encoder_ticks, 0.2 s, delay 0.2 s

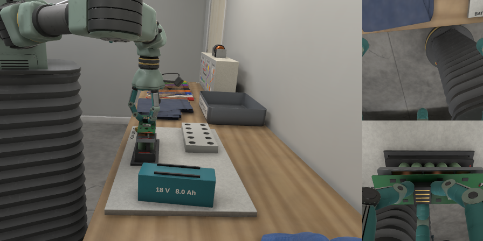R joints 106 68 -111 131 -119 97 -4, 359 -318 126, 0 1 -100, -81 -58 0, 24, tips 0 -21 146, 18 10 146, -17 10 146. L joints 114 28 -87 102 -109 124 -56, 440 103 330, 0 0 -100, 0 -100 0, 142, tips 0 82 147, 71 -41 147, -71 -41 147. Torso joints 396. Base. Camera 60 -1074 379, 46 83 -30, 88 -47 6
3257,2825,781,3540,693,3155,2007,24,0,-21,146,18,10,146,-17,10,146,3349,2368,1062,3210,811,3453,1407,142,0,82,147,71,-41,147,-71,-41,147,396,0,0,2048

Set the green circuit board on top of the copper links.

3250,2816,776,3547,673,3159,2030,9,0,-14,143,9,4,142,-10,5,142,3349,2369,1062,3210,811,3453,1407,142,0,82,147,71,-41,147,-71,-41,147,396,0,0,2048
